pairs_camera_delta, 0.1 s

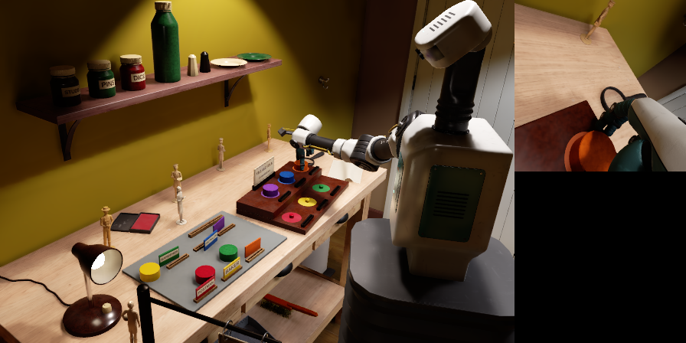R 180 -34 1820, 1 90 43, -1 -43 90, 68, tips 15 5 124, 23 88 125, 7 88 125, -10 40 62, -22 39 58. Base. Camera 1684, 2 -91 -42

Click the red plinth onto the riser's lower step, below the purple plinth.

position x=+0 y=-2 z=-1 grip=-1 thumb thumb_x=+0 thumb_y=+0 thumb_z=+0 index index_x=+0 index_y=+0 index_z=+0 middle middle_x=+0 middle_y=+0 middle_z=+0 ring ring_x=+0 ring_y=+0 ring_z=+2 little little_x=+0 little_y=+0 little_z=+1 | base forward=+0 left=+0 turn_left=+0.0
